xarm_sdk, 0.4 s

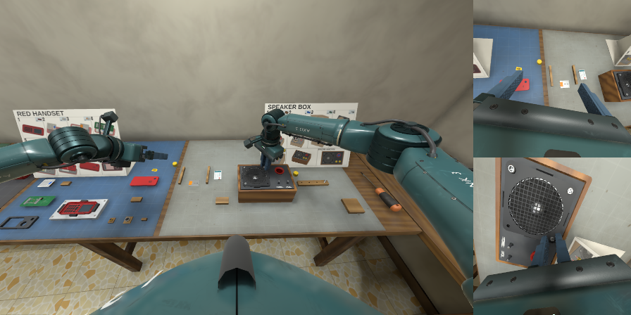R 566 -117 103, -1 1 -100, 85 53 0, 15. L 509 297 217, 68 -19 -71, -25 -97 3, 110. Base. Head 0 43. Camera 112 0 571, 73 0 -68, 0 -100 0
right.set_servo_cartesian([565.5, -116.6, 102.7, -179.9, -0.8, 121.9])
right.set_gripper_position(116)
left.set_servo_cartesian([509.1, 297.1, 217.4, 177.9, -44.5, -12.8])
left.set_gripper_position(850)
base.move(0.0, 0.0, 0.0)
head.move(0.1, 43.0)

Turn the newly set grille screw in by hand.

right.set_servo_cartesian([565.8, -116.3, 102.7, -179.9, -0.8, 121.0])
right.set_gripper_position(0)
